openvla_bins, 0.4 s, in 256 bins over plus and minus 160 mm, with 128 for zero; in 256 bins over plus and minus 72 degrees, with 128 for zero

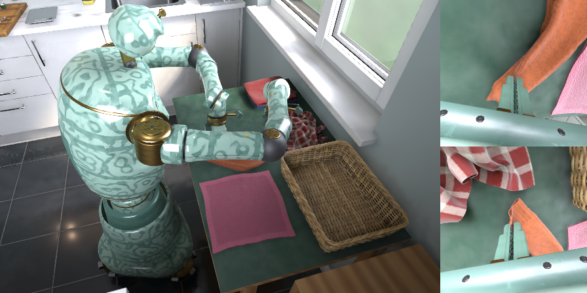R 205 -21 1128, 4 82 57, 17 56 -81, 3. L -6 11 1108, 3 82 57, 18 56 -81, 3. Base. Camera 840, -2 -69 -72

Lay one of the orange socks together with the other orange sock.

127 127 135 130 128 128 10 128 127 134 130 128 128 11 128 128 128
